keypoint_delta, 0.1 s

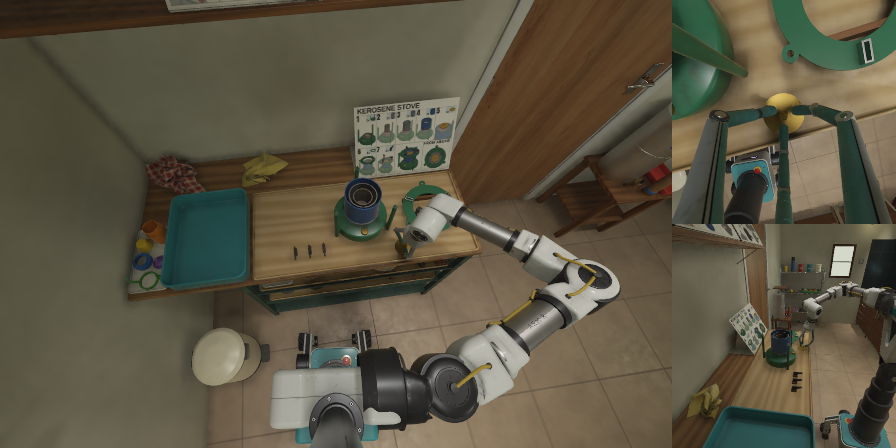R 261 1001 408, 3 98 21, 78 10 -61, 27, tips 0 -20 200, 17 10 199, -17 10 200. Base. Camera 1045, 0 90 44, 100 1 0

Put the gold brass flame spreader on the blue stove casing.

R500510500503502497496501502t500501500i499499500m501499500 B500500500
